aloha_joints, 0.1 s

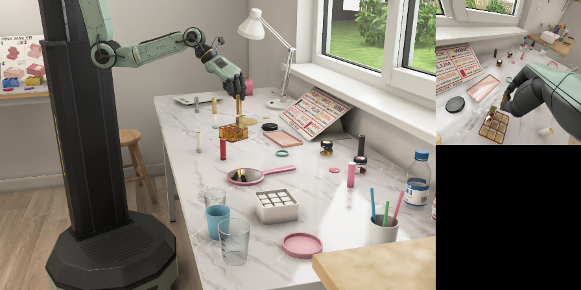R joints -46 1 104 -15 -66 54, 474 376 175, 0 35 -93, 100 0 0, 7, tips 20 37 148, 22 71 150, 8 54 76, -14 52 67. Torso joints 779. Base. Camera 1695 -602 553, -76 55 -34, 59 80 -3
[-0.794, 0.026, 1.817, -0.255, -1.159, 0.936, 0.06, 0.020, 0.037, 0.148, 0.022, 0.071, 0.150, 0.008, 0.054, 0.076, -0.014, 0.052, 0.067, 0.779, 0.000, 0.000, 0.000]

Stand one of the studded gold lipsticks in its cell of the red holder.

[-0.802, 0.017, 1.828, -0.259, -1.162, 0.955, 0.00, 0.024, 0.055, 0.143, 0.025, 0.052, 0.143, 0.008, 0.053, 0.077, -0.014, 0.051, 0.067, 0.779, 0.000, 0.000, 0.000]
